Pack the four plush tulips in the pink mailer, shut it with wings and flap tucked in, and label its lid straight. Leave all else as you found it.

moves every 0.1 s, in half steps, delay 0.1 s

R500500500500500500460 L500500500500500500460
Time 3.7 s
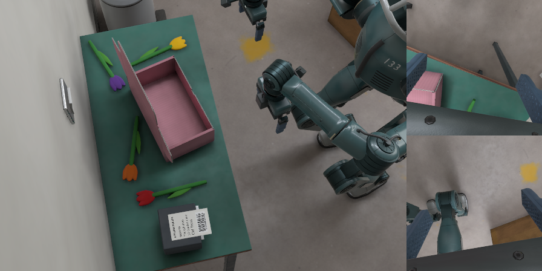C567 R531887515500600500461500592110e563844582 L540861422500600500540500408110e597816374

R503500495500498500460 L506502497500500502460
R510500488500494500460 L517504495499500504460
R520500478500488500460 L536510487495500507460
R529500468500484500460 L557516479494500511460
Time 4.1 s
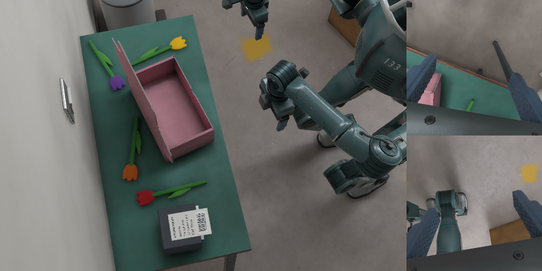C567 R533887513499600500458500591086e562844581 L543862421498600500540501408084e598816372

R526500467500484500462 L574520472493500518464
R520500474500488498500 L588522470493502520500
R512500486500492498500 L588522472493502518500
L579520473493500516500
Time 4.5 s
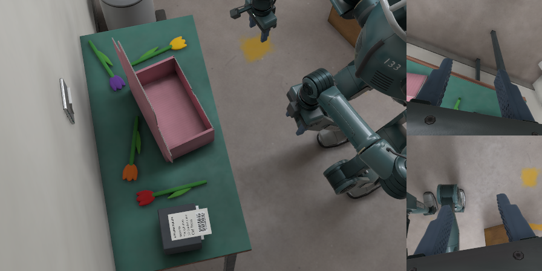C567 R538887507500600500449500586050e559843578 L560866415484599494539501408048e611816360

L559516479494500511500e551498468
R500500500 L538510487495500507500
L519506494
L508504499500500500500
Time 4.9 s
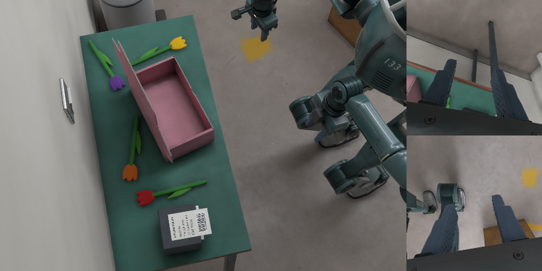C567 R538887506500600500448500586043e558843578 L572869411476597490539500408044e622816352

hold
hold
hold
B503499500
B511497498
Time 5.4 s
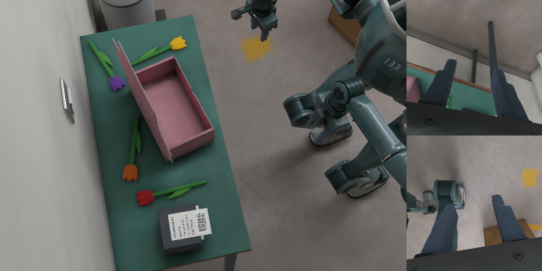C567 R538887506500600500448500586043e558843578 L572869411476597490539501408044e622817352

L498500498 B521495497
B531492495
B540489494
B548487493
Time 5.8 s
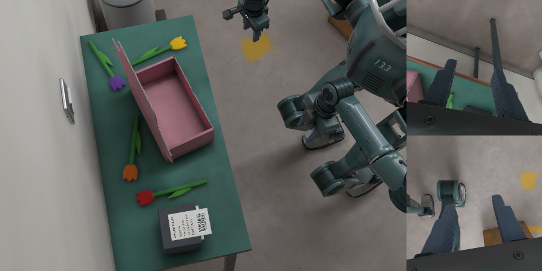C567 R530887506500600500449500586043e551843577 L563869410476597491538501408044e613817351

B555486492
B560485491
B561484491
B562483491
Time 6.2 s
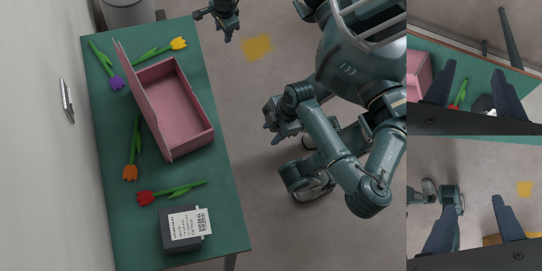C567 R506887505500600500451500587043e529843576 L537869409476597491536501407044e585817348

B562483490
B560484491
B556485492
B551486492
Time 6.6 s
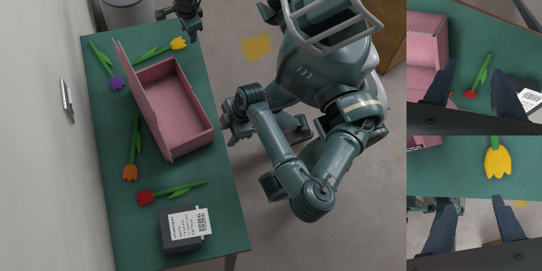C567 R475887506500600500454500589043e498843576 L503869408476597492533500406044e546817346

B543489493
B535491495
B526493496
B515496498
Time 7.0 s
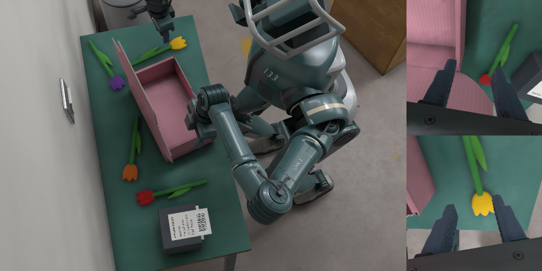C567 R459887506500600500456500590043e485843576 L485869408476597492531500405044e530817345

hold
hold
hold
hold
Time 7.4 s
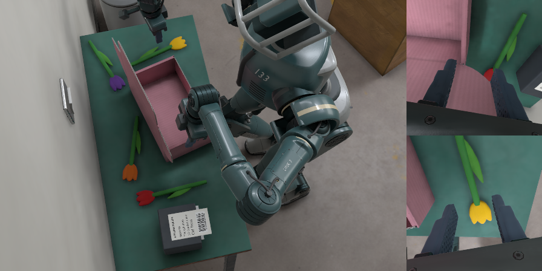C567 R455887506500600500456500590043e482843576 L481869409475597493531500405044e526817345

hold
hold
R504518499 L499508494
R506538499 L497520484498502500500
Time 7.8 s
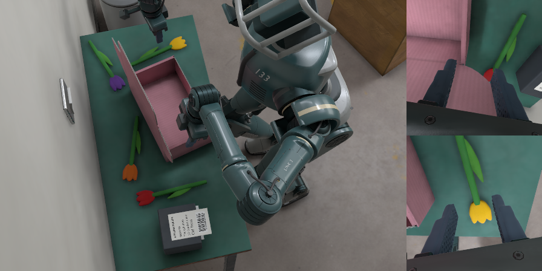C567 R455887506500600500456500590043e482843576 L481869408475597493531501405044e526817345

R508564499 L495536470498504502500
R510582498 L491552459499504504500
R508566499 L490566445498504511500
R502538502 L490574435497506517500
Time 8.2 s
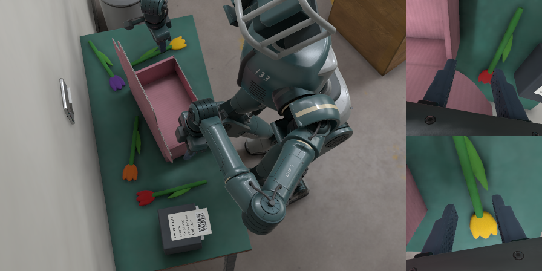C567 R457902506500600500456500590043e483846576 L479879401473596492528500404044e529822341

R502516500 L492580432494508523500
L493580438493508528500
R500500500 L492572457494506523500e549542477
L491560475497504515500e521530492
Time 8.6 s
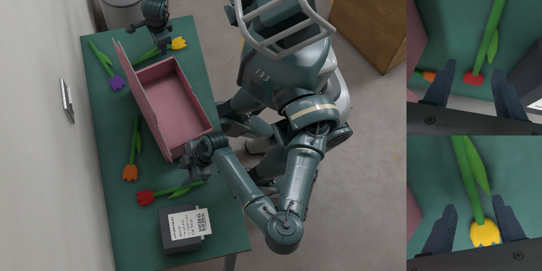C567 R457905506500600500456500590043e483848577 L478897387456589490523500403044e542836332

L490540488497502507500
L493522495498500502500
L498510498
hold
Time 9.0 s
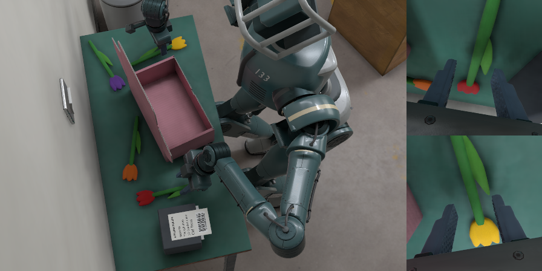C567 R457905506500600500456500590043e483848577 L476905384451587489522500402044e544841330

hold
hold
R498508500 L498506498500498500500
R496518499500498500500 L493516497500494500500
R496530499 L491528496500494500500
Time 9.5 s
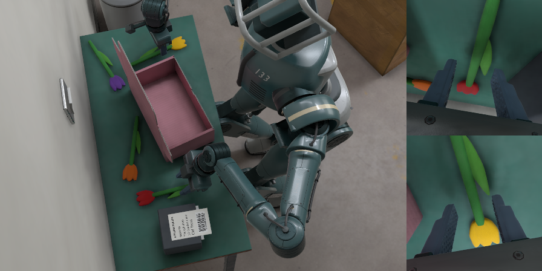C567 R457907506500600500456500590043e482848576 L476906384451587488523500403044e543842331

R496534499500498500500 L491532496
R498526500 L493526497500498500500
R498514500500500500464 L496514499500498500464
R500508500 L498508500
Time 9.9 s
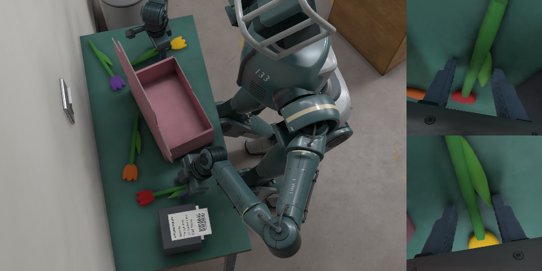C567 R456912506500600500455500589043e482850576 L474911383452587487526500403044e541844331

hold
R502508498
hold
hold
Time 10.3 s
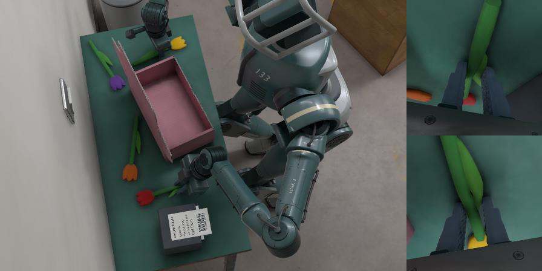C567 R456913506500600500455500589017e482850576 L474912383452586487526500403016e541844331

hold
hold
R500508500500500500497 L500506498500500500497
hold
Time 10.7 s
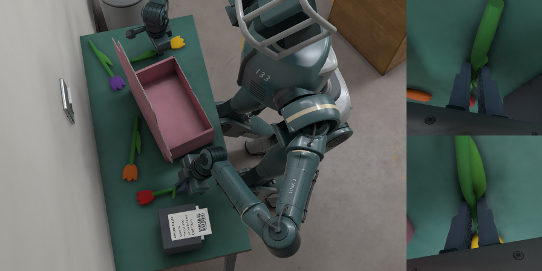C567 R456913506500600500455500589009e482850576 L474912383452587487526500403010e541844331

hold
hold
hold
L502494500499502496500
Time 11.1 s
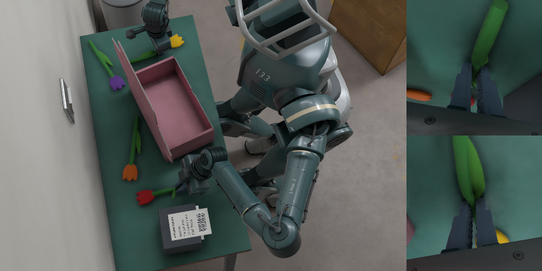C567 R456913506499600500455500589007e482850576 L474912383451586487526500403008e541844331

L506480501499504494500
L513452502498508490500
L523430504497514486500
L536418506498520480500
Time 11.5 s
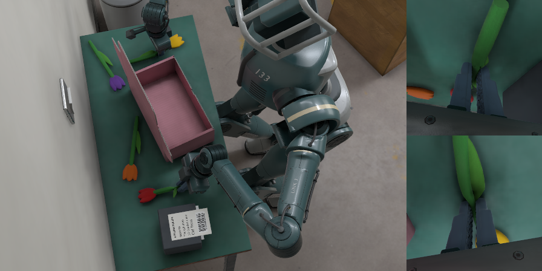C567 R456913506499600500455500589007e482850576 L476907383455588488522498403008e543841331

L547416504497524474500
L554416504497526474500e533458500
L556422506499526474500
L556428506499526474500
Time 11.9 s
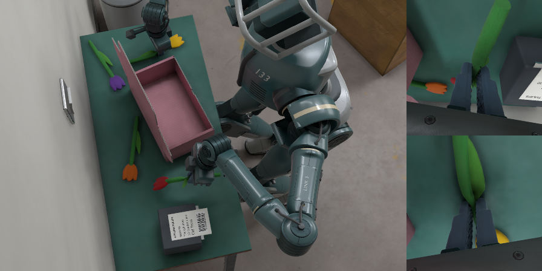C567 R456913506499600500455500589007e482850576 L487886385470595494502494400008e552831330

L554430508501528473500
L550434517504530477500
L542438531507532482500
L526446552508532490500
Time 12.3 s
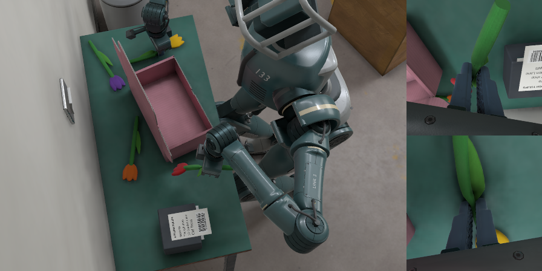C567 R456913506499600500455500589007e482850576 L499870388487599501478498402008e554826331

L507458572510532498500e465462519
L484478588510528510500e452460525
L463498600511524518500e436468530
L449512601510520523500e428476531
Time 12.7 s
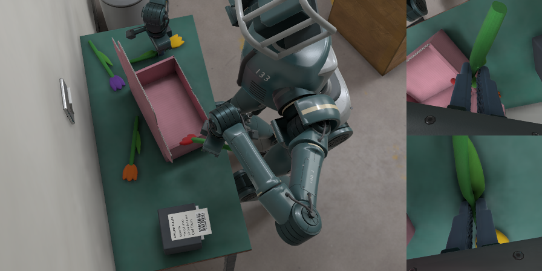C567 R456913506499600500455500589007e482850576 L500863402487599510459504409008e547820335

L442518596509518527500e427482536
L437524589509520529500e430490537
L435528579507522527500e433500535
L436532560505524526500e442512529
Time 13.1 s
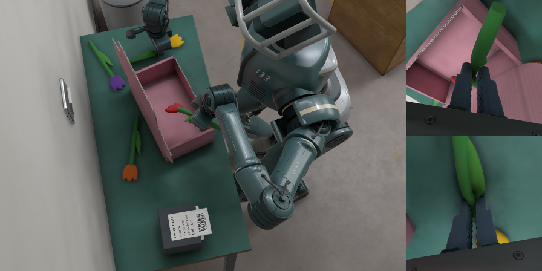C567 R456913506499600500455500589007e482850576 L488866423471594519445500417008e531815343

L435538542502528524500e455524518
L437548524498530523500
L441560509495530519500
L451578501495528515500
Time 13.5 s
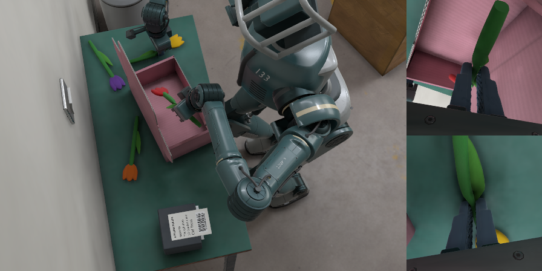C567 R456913506499600500455500589007e482850576 L473876434459587528427488432008e518822348

L463596499496522513500
L476604500498516511500
L486598501499510506500
L492576499499506504500e487542504
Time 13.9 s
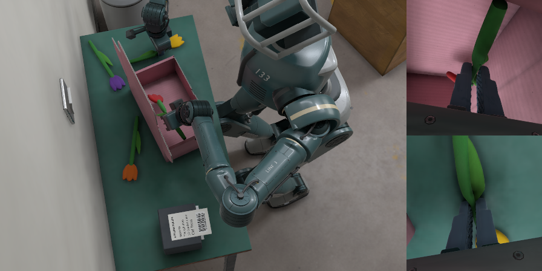C567 R456913506499600500455500589007e482850576 L466894434457584532420480444008e514833348

L496550499
L500530500
L500516500500500500520
L498508500
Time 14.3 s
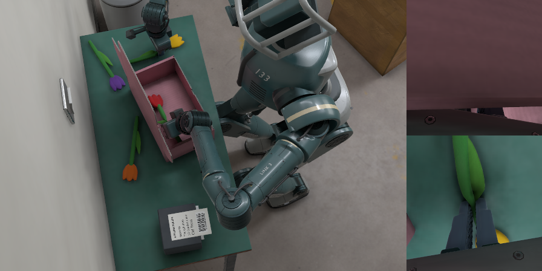C567 R456913506499600500455500589007e482850576 L465907434456584532419478446008e512840348

L498504498
hold
L500502500
hold
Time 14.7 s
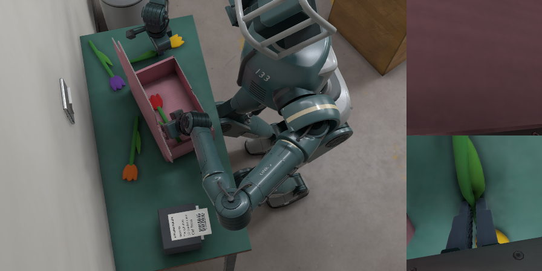C567 R456913506499600500455500589007e482850576 L465908434456584533419478446028e512841348

hold
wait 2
R500496500500502498500 L500488498500498500500
R500480500500504498500 L504474497502494498500
R501452494498512500500 L507454493503488493500
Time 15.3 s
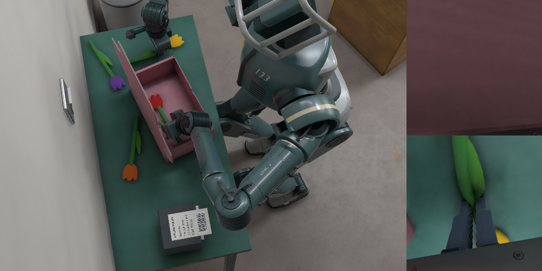C567 R456912506500600500455500590006e482850576 L465907434456584532419478446028e512840348

R506432487496522503500 L510438488504484491516
R508426478496528503500 L513426481508476488500
R511430472496534503500e485474484 L514424477510470486500
R514438465496536501500 L516430477510470486500
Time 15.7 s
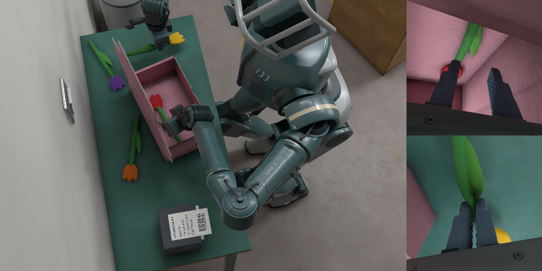C567 R457899503499600498469502595006e481847575 L467894431457585530426485435040e517833346

R516446463494536501500 L516436475510468486500
R515454461494536501500 L513444473510466486500e531466490
R517458458494536501500 L511452474510468486500
R518460452494536501500 L513456473510468486500
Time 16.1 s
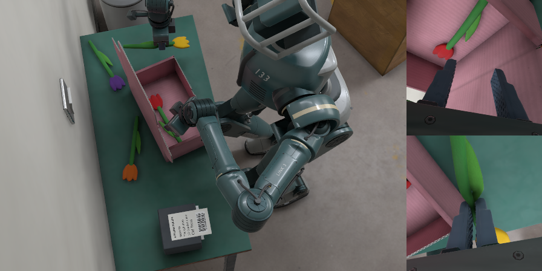C567 R461886495496600494497506600006e476842571 L471879425459587526443498418044e524825343

R517460446494538501500 L513460473508466486500
R516462434494538503500 L511464474508466486500
R518466419494536503500e454456425 L511466474508466486500
R514478418494536503500e457462422 L511468472508466488500
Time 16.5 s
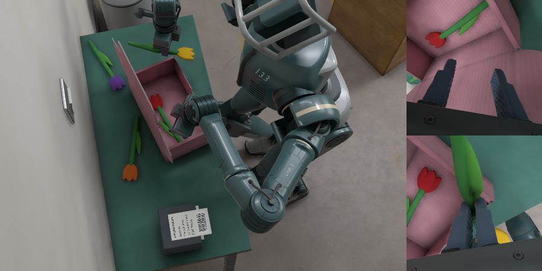C567 R465876480492599491528511595006e465833556 L474869419463590522470511405044e530820341

R508488423494536503500e464472423 L509468472508466488500
R504498432494536503500e471480430 L507470472508468488500
R501504441495536505500e479482439 L505470471508468486500
R500506445492536503500e484486446 L502472469506466487500
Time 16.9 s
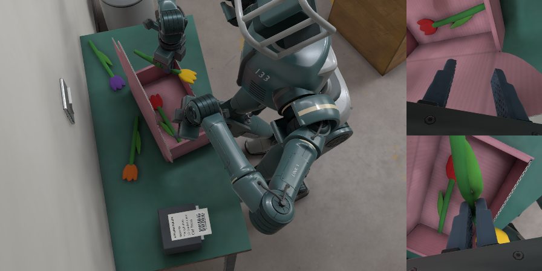C567 R467874463487599490552515584006e458828540 L476862412466592519496518402044e535818339

R499510447492536503500 L499474470506466489500
R497520452492538503500 L497476470508466488500
R498530454492536503500 L495478470508466486500
R498552458490534502500 L490478469506466487500
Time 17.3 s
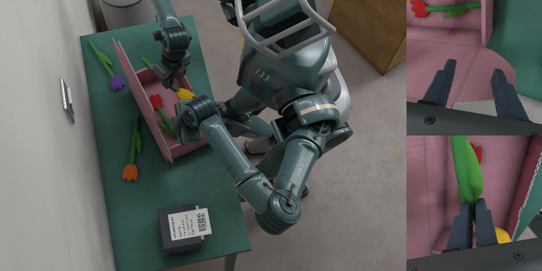C567 R466877453482598490571520567006e456826531 L476857407470594516520523405044e537817339

R499574460490532502500 L486480468506468487500
R499588472492526503500 L480484467507468484500e499490506
R501592482494520503500 L475488466507468484500
R501574492496512501500e493534483 L472490467507468484500
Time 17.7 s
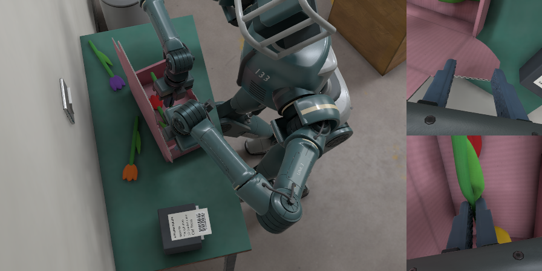C567 R466892445478597489584525547006e453833521 L473852399477596515546524415044e537815340

R500546498 L468494469507468484500
R500528500 L464500472505468485500
R500514500500502500522 L463508478505468485500
R500506500 L463514484505466485500
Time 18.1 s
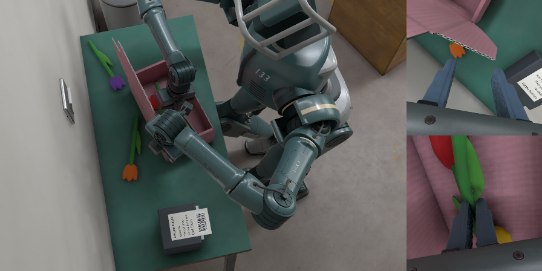C567 R466904444477597489587526542006e452839519 L466851392486598515569521430044e533814342

R500504500 L462522491505466485500
R500502500 L463528499506468487500
L464536504506466489500
L463542511506466489500
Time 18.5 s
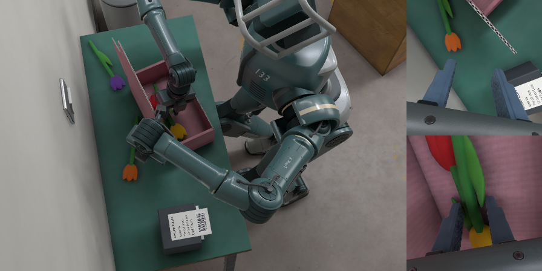C567 R466905444476597489587526541028e452839518 L457855390493598517586514451044e526815346

L464546517506466489500e467508520
L464554525506466489500
L465558529504466491500
L463566533504466491500
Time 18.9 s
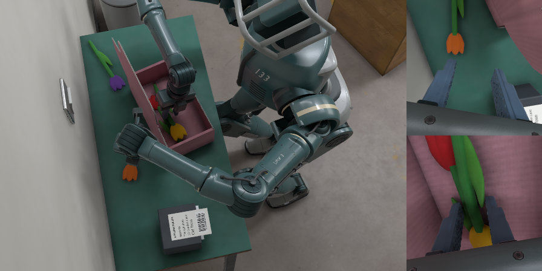C567 R466905444476597489587526541028e452839518 L449866394498598520597507476044e518817350

L466568535506466491500
L466570537506464489500
L466570537504466489500
L468574536504466489500e463528533
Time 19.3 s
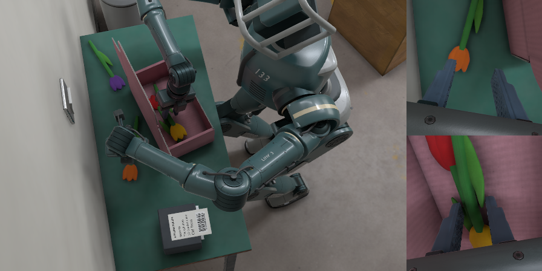C567 R466905443476597489587526542028e452839518 L442881401500597524600499504044e509824356

L472572534504468491500
L477566529504472491500
L484556521503478493500
L492538512501486496500
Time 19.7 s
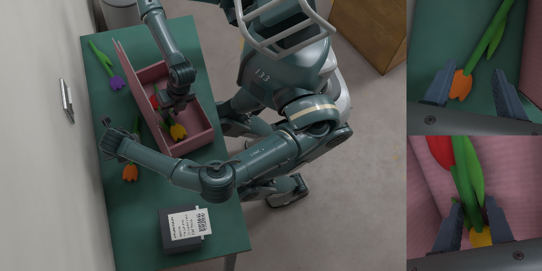C567 R466905444476597489587526542028e452839518 L435898409502596528595490529044e500833364

L497520507502492498500
L500508502
hold
hold
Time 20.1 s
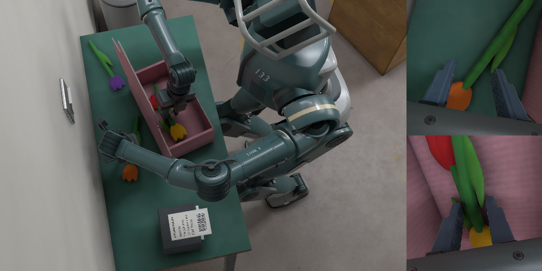C567 R466905443476597489587526542028e452839518 L434903411502596528593488534044e499834365

hold
hold
R500486500 L500498500500504500500
R501470504498500498500 L504498501500508500500
R498446513495500497500 L511500502500516502500
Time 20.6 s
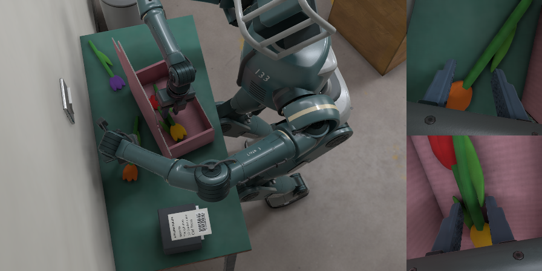C567 R466902444477597488587526541028e452838520 L435902411503596528594488532044e499834364

R491428526495502497516 L515504503501524504500
R480426546493504495500 L513508504501530506500
R469434565490504492500 L511510504500532510500
R461452578490504492500e537494613 L507518507498534513500
